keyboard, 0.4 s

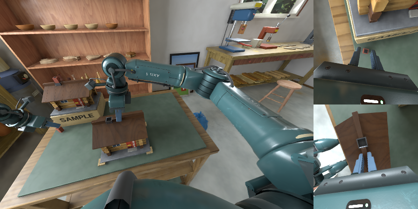R -155 315 296, -17 98 -6, -24 1 97, 12. L -528 426 342, 7 88 47, 99 1 -16, 29. Base. Camera 498, 0 64 76, 100 0 0

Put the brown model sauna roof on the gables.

R> f6 x4 L> d1 f7
